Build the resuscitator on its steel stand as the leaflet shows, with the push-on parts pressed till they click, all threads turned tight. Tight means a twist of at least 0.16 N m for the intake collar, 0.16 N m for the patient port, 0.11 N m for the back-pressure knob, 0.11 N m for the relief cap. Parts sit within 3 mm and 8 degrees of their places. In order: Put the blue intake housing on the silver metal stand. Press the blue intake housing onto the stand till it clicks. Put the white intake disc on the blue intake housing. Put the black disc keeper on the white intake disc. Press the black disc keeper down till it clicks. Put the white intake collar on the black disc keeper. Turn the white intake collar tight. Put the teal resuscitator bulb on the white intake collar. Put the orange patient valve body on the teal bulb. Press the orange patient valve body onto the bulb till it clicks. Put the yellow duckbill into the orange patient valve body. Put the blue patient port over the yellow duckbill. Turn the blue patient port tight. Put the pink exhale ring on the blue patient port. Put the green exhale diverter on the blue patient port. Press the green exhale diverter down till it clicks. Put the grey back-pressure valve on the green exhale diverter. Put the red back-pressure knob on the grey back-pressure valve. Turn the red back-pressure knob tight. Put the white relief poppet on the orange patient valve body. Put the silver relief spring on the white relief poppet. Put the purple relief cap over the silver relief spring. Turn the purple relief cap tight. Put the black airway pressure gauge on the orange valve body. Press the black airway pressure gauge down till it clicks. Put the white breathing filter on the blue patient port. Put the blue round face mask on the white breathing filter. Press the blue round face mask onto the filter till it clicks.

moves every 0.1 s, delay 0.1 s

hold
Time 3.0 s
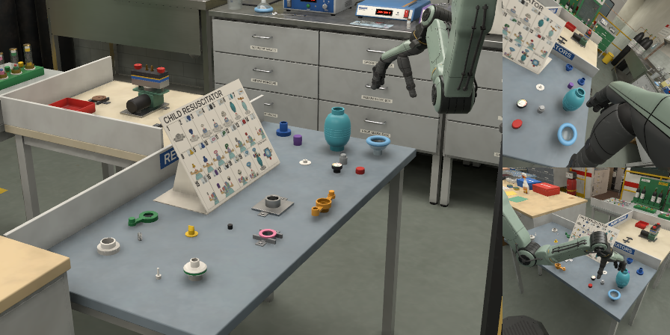C522 R607683850500600500427500569115t519487648i527625649m505626650r484626645e628658753

R500497500
R500494500
R500494500
hold
hold
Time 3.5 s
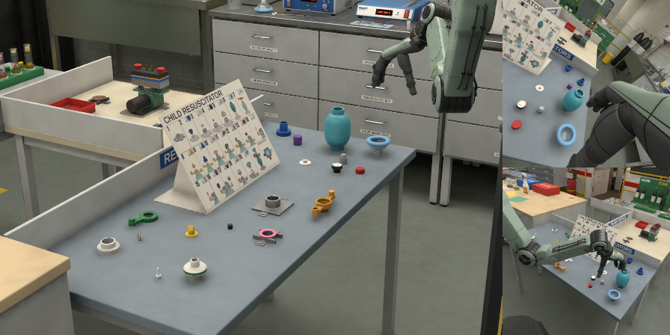C522 R607681850500600500427500569115t519487648i527625649m505626650r484626645e628658754

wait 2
Ri501500500m501500500r500488501
Ri502500500m502500500r500451492
Ri503500500m502500500r502429465
Rm502500500r503438437
Rr503470443
hold
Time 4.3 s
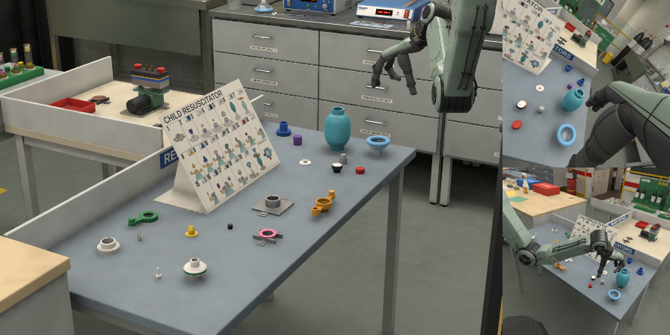C522 R607681850500600500427500569115t519487648i530625649m507626650r485555613e628658754

Rr500500491
Rr500500498
R500499499
R502499498 B502500500
R503500497 B504500500
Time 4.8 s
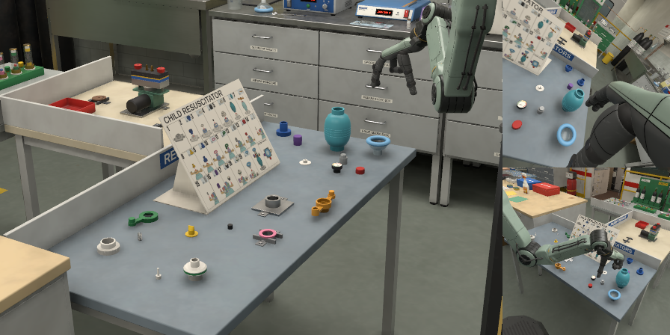C522 R607681850500600500427500569115t519487647i530625649m508626650r486548580e628658754

R504501497 B506500500
R505501496 B507500500
R506500494 B509500500
R507499492 B511500500
R509499492 B512500500
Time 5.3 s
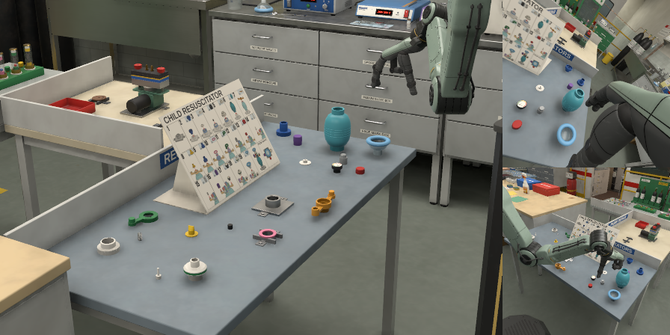C522 R607681850500600500427500569115t519487647i530625649m508626650r486548580e626659754

R509501491 B513500500
R510501490 B514500500
R511500490 B515500500
R511499490 B515500500
R511500489 B516500500
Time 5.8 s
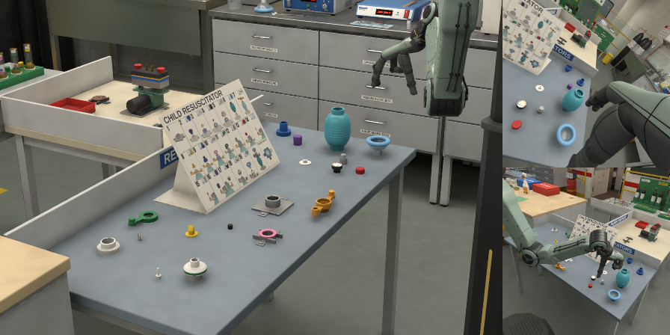C522 R607681850500600500427500569115t519487647i530625649m508626650r486548580e623660756

R511501489 B516500500
R512500490 B516500500
R511500489 B515500500
R511500489 B515500500
R511500490 B514500500
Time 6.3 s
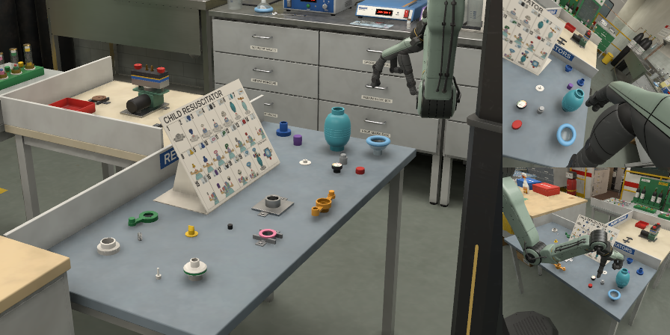C522 R607681850500600500427500569115t519487647i530625649m508626650r486548580e618662757

R510500491 B514500500
R509500492 B512500500
R507500493 B511500500
R506500493 B509500500
R506499494 B508500500
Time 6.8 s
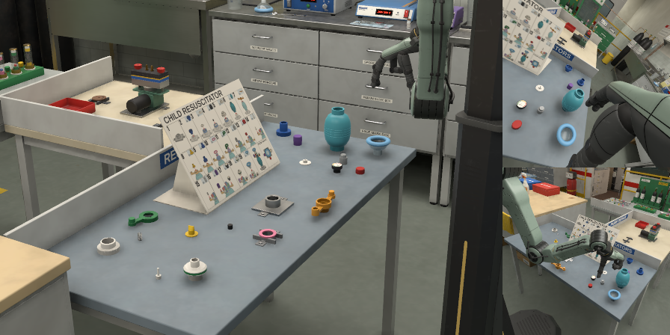C522 R607681850500600500427500569115t519487647i530625649m508626650r486548580e614663759

R505499496 B506500500
R503500497 B505500500
hold
R501500499
hold
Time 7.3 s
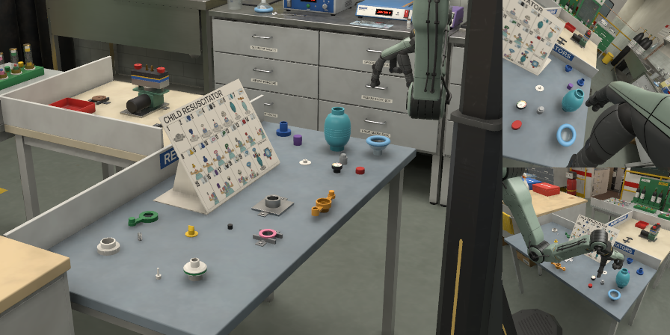C522 R606681850500600500427500569115t519487647i530625649m508626650r486548580e612663759

hold
hold
hold
R491496504t500502501i500495501m500498500
R481492508t500506501i500492501m500494500
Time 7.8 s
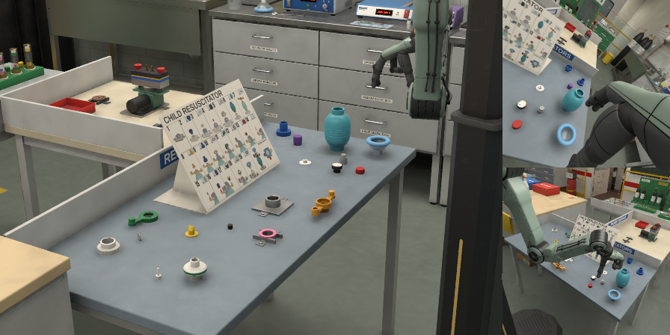C522 R606681850500600500428500569115t519487647i530625649m508626650r486548580e612663759

R470492512500499500500t500509501i500489500m500491500
R461495516t500511501i500490500m500489500
R456497519500499500500t500509501i500490500m500489500
R453496521t500506500i500490500m500489500
R452497520501498501500t500504499i500489500m500489500
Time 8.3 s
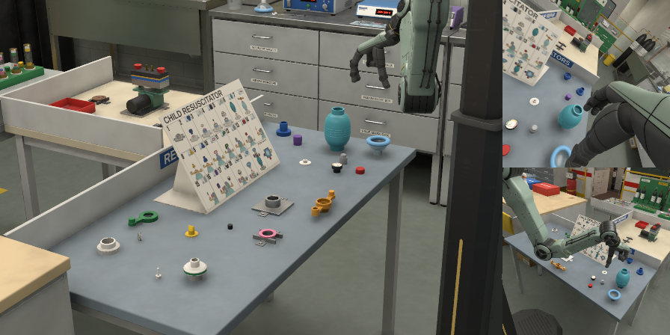C522 R587678859501600499426501568091t520500651i530609650m508612650r486548580e608661766

R452498520501498501500t500503498i501491500m500489500
R452499520501498500500t500506499i501496500m500495500
R452499520501498500500t500508500i500497500m500495500
R452499521501498501500t500510500
R453499521501498501500t500511500i499493499m500493499r500500498
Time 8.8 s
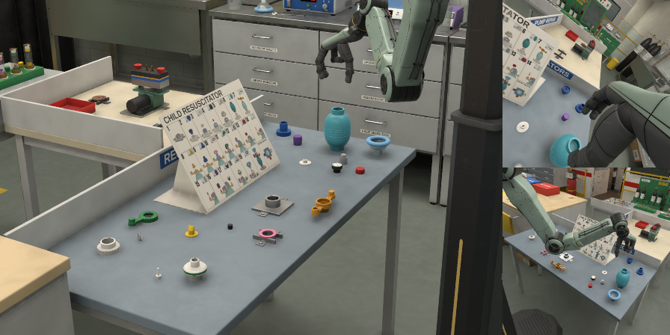C522 R560677870501600499424501565072t520508649i531598650m508600650r486548580e598657776

R453500520501498501500t499500500i500499500m500499500r500500499
R452500520501498501500t499500500i500501500
R452500520t500499500r500500501
R452500521501498500500t500502500
R452501521
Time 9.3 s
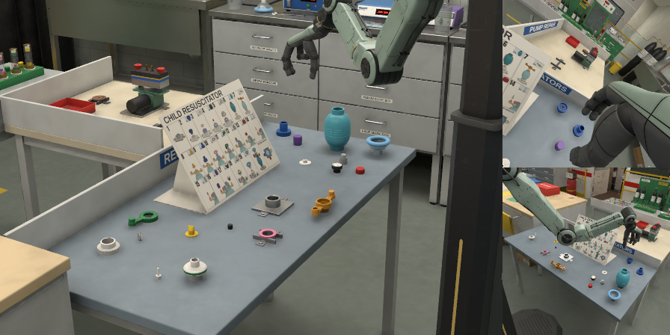C522 R534677881501600499422501562065t519513649i530597650m508598650r486548579e586648788

R453501521501498501500
R455502520
R457502519501499501500
R462503517
R467503514501499501500
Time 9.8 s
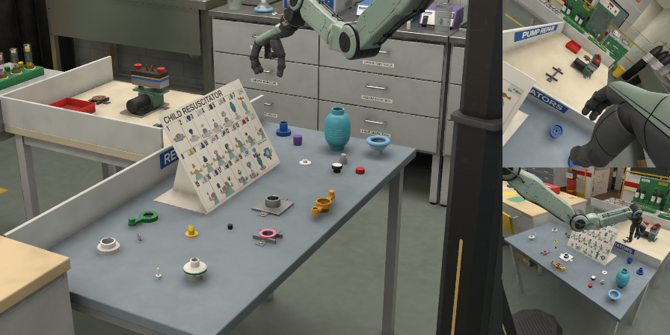C522 R509679892501600499420501559064t519514649i530597650m508598650r486548580e572632800

R472504512
R478506511
R485506508
R493504504
hold
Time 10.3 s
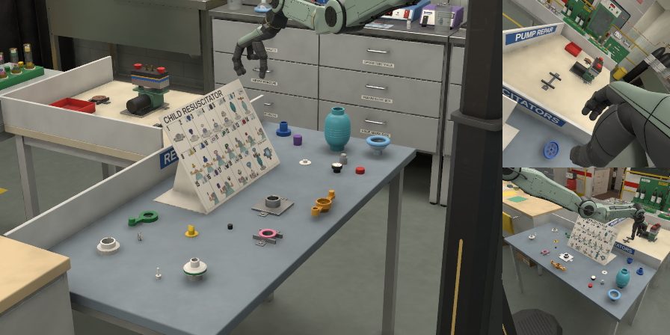C522 R496681897500600499419501559064t519514649i530597650m508598650r486548580e563616808

hold
hold
hold
hold
R500504500e500505500
R500510500e500510500
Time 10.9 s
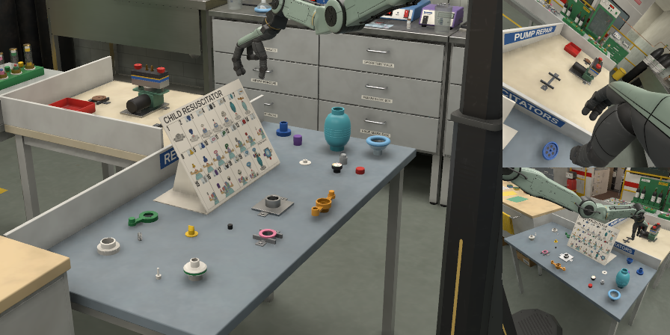C522 R496682898500600500419500559064t519514649i530597650m508598650r486548580e563616808

R500515500e500516500
R500520501e500520500
R500525500e500522500
R500527500e500521500
R500525500e500520500
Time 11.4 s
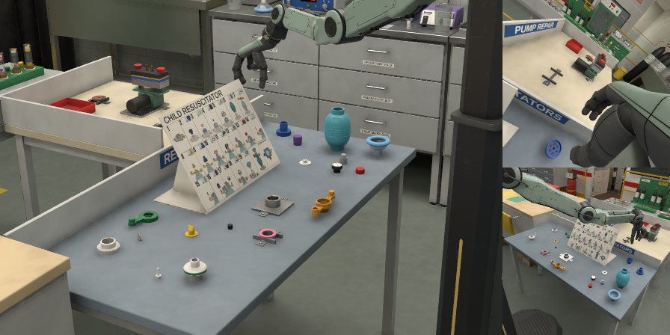C522 R496691898500600500419500559064t519514649i530597650m508598650r486548580e563624808

R500522500e500521500
R500520500e500522500
R500520500e500522499
R500520500e500521500
R500520500e500521500
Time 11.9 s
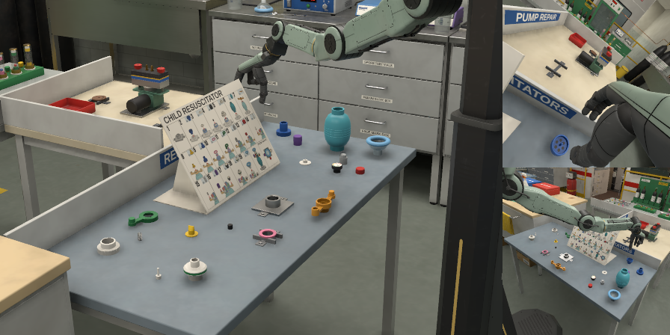C522 R496704898500600500419500559064t519514649i530597650m508598650r486548580e563636808

R500521500e500521500
R500521500e500522499
R500521500e500522499
R500521500e500522500
R500522500e500522500
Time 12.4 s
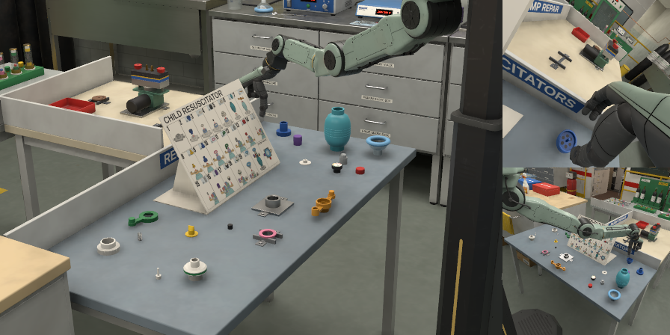C522 R496716898500600500419500559064t519514649i530597650m508598650r486548580e563648808

R500519500e500523499
R500514500e501523499
R500509500e500514498
hold
hold
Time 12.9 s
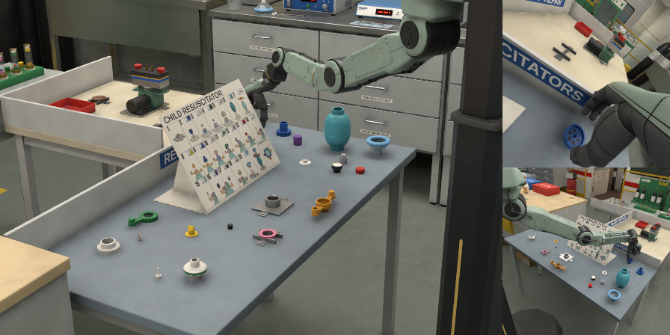C522 R496725898500600500419500559064t519514649i530597650m508598650r486548580e563659808

hold
hold
R501506499
R503512499
R502515499
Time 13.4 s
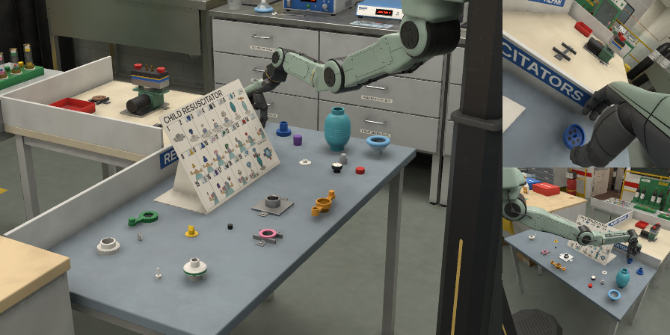C522 R496726897500600500419500559064t519514649i530597650m508598650r486548580e563659808

R501515500
R500513500
R500511500
R499508500
R500505500
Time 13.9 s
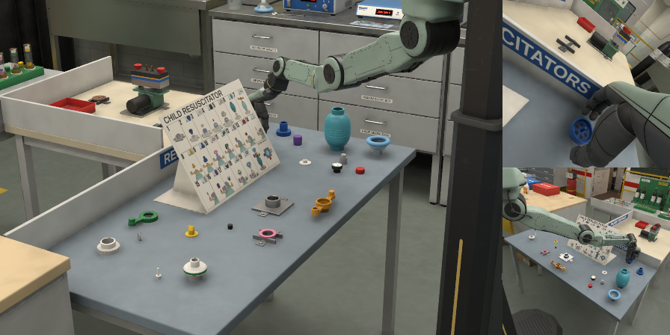C522 R497733897500600500419500559064t519514649i530597650m508598650r486548580e562656809

R500502500
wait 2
Rt500502500i500498500m500498500
Rt500505500i500495500m500495500
hold
Rt500505500i500495500m500495500
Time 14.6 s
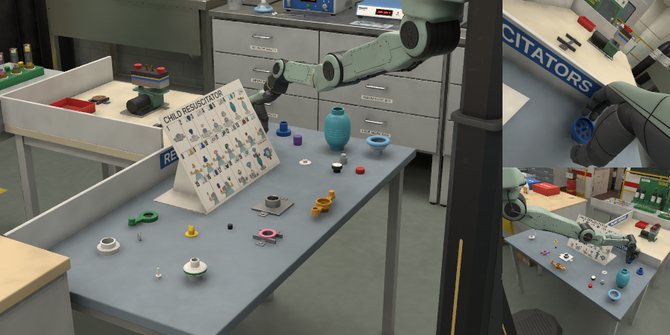C522 R497735897500600500419500559058t519517649i530594650m508595650r486548580e562655810

Rt500504500i500495500m500495500
Rt500504500i500495500m500495500
Rt500504500i500495500m500495500
Rt500504500i500495500m500495500
Rt500499500i500495500m500495500
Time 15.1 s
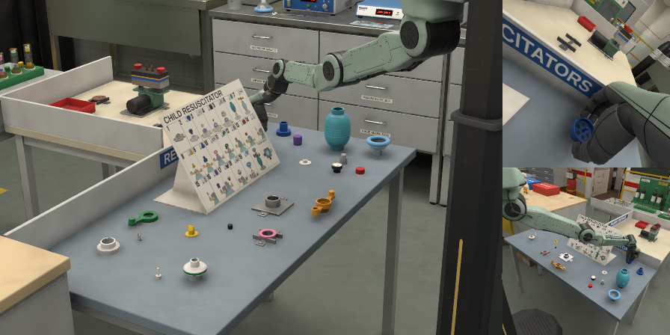C522 R497735897500600500419500559046t519522649i530588650m508588650r486548580e562655810

Rt500503500i500499500m500499500
Rt501511498i500497499m500497498r500500497
Rt501519497i499495499m500495498r500500496
Rt501519496i499492498m500493497
Rt501518496i499490498m500491497r500500497
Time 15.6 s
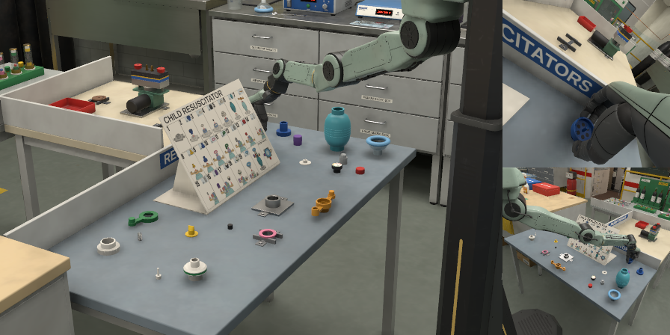C522 R497735897500600500419500559043t520525649i531587650m508587650r486549577e562655810

Rm500490497r500500497
Rm500490498r500500497
Rr500501497
R500499500m500491498r500501497
R500492500
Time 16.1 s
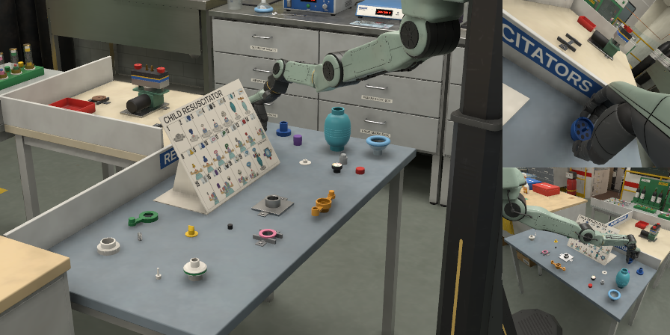C522 R497735897500600500419500559042t520525648i531586650m508586650r486549572e562655810

R501485499r500501497
R504481497
R508481494
R511482491r500501498
R514484486500499500500
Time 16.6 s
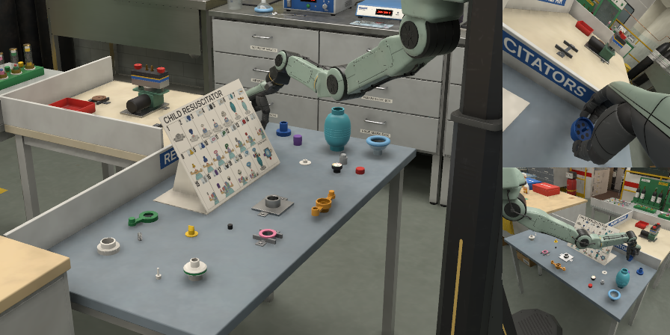C522 R499726896500600500419500559042t520525648i531586650m508586650r486550569e565664806

R516485483
R518487479
R519489475499499499500
R520490472
R521491468499499500500
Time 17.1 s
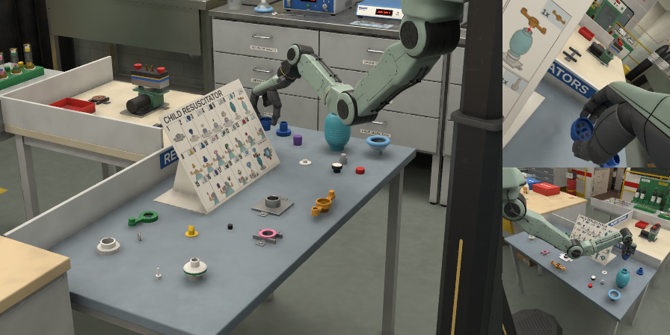C522 R509718884500600501418500558042t520525648i531586650m508586650r486551567e571679796

R522492463499498500500
R522494458
R520495455
R518498452499498499500
R515499451
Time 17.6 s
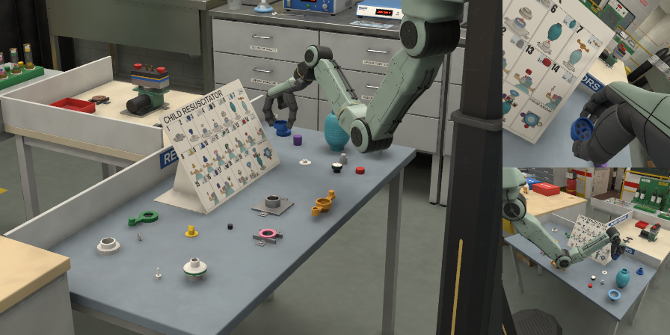C522 R520714862500600501417499556042t520525648i531586650m508586650r486551567e580694781

R512500450498498500500
R510500450498497500500
R507501449
R505502449499498499500
R502503449499498499500
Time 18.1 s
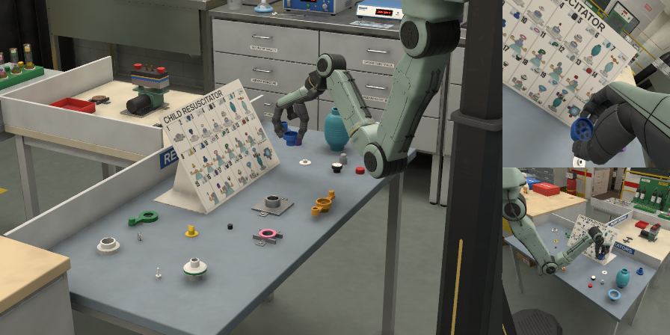C522 R526714834500600501416499553042t520525648i531586650m508586650r486551567e587705761

R499504449499498500500
R497505449499498500500
R495505449499498500500
R492506449499498500500
R489506450499498500500
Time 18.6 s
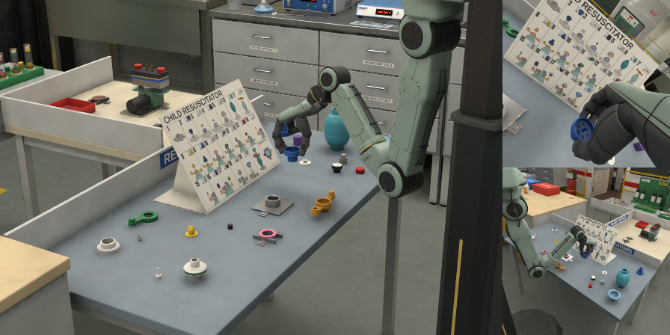C522 R525716806500600501414499551042t520525648i531586650m508586650r486551567e594711742

R486506451
R484507452499498500500
R481507454
R479508457499499500500
R479509464
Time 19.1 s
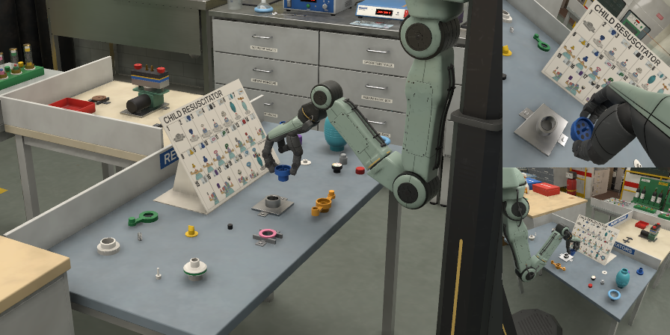C522 R517720780500600501413500549042t520525648i531586650m508586650r486551567e602712729

R480509471
R486512482
R494514493
R499510499
R500504500
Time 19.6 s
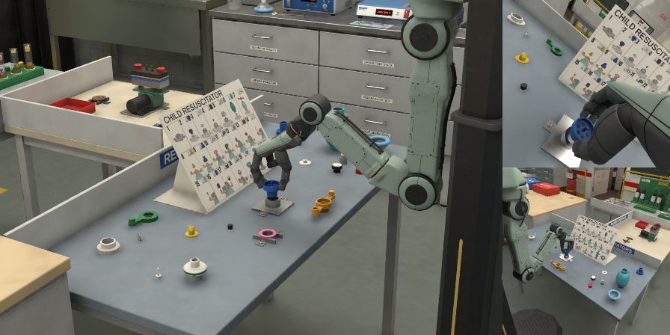C522 R509726769501600500412500548042t520525648i531586650m508586650r486551567e605712728

hold
hold
R501500499500499500500
R502501499
R501503499
R500504499
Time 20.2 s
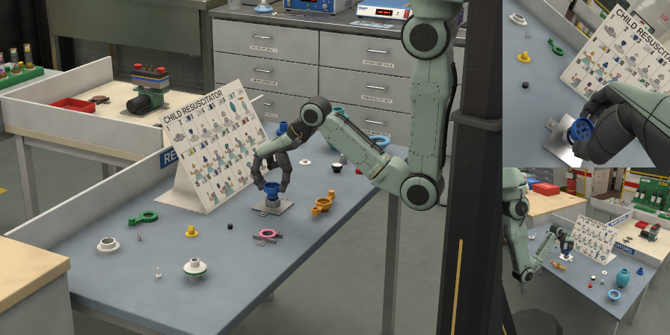C522 R510727768500600500412500548042t520525648i531586650m508586650r486551567e606712727

R500504500
R500504500
hold
hold
hold
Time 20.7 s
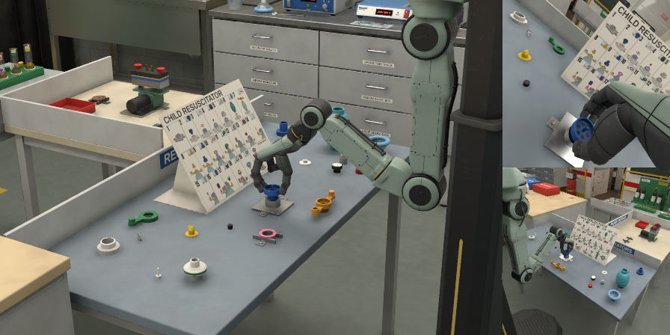C522 R510729768500600500412500548042t520525648i531586650m508586650r486551567e607712727

hold
R500502500
R500504500
R500506500
R500507500
